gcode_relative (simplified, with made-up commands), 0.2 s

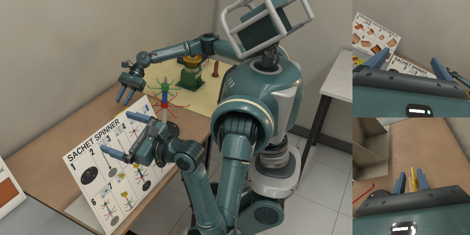R 594 -89 127, 14 78 -61, 98 -17 0, 30. L 338 416 404, 98 -16 -7, -13 -95 29, 110. Base. Camera -36 1087 1004, 25 -77 -58, -94 -34 5

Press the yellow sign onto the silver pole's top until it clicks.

T1 G91 G1 X0.3 Y3.0 Z-17.2
